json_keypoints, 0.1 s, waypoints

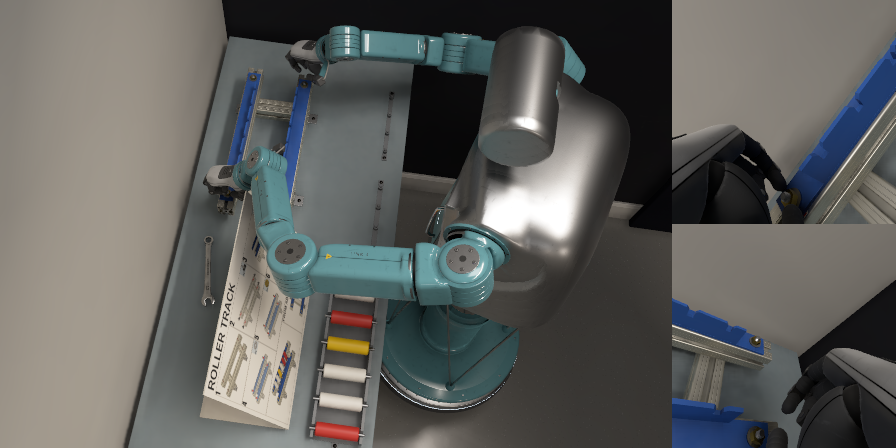R 593 -214 898, 0 0 -100, 97 -26 0, 8, tips 17 30 106, 18 64 108, 7 43 74. L 614 149 859, -1 9 -100, -99 -16 -1, 9, tips 18 -29 107, 18 -62 107, 6 -44 67. Base. Camera 110 751 2365, 15 -39 -91, -90 -43 4
{"right": {"points": [593.1, -214.0, 1018.5, 579.0, -210.2, 898.5, 606.3, -217.5, 898.4], "thumb": [17.3, 30.2, 106.4], "index": [18.2, 63.7, 107.5], "middle": [6.6, 43.2, 73.7]}, "left": {"points": [614.9, 137.6, 978.8, 599.8, 146.6, 859.2, 628.2, 151.2, 859.4], "thumb": [18.5, -29.1, 106.8], "index": [18.3, -61.9, 107.1], "middle": [6.3, -43.6, 66.8]}, "base": [0.0, 0.0, 0.000]}

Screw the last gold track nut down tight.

{"right": {"points": [593.5, -214.3, 1018.2, 579.7, -210.4, 898.2, 606.7, -217.7, 898.1], "thumb": [15.6, 30.2, 106.3], "index": [18.3, 63.0, 107.7], "middle": [6.6, 43.2, 73.8]}, "left": {"points": [613.5, 145.2, 980.3, 600.0, 142.0, 860.2, 626.5, 153.2, 860.4], "thumb": [17.6, -29.5, 106.8], "index": [18.5, -62.3, 107.2], "middle": [6.3, -43.7, 71.2]}, "base": [0.2, 0.0, 0.000]}
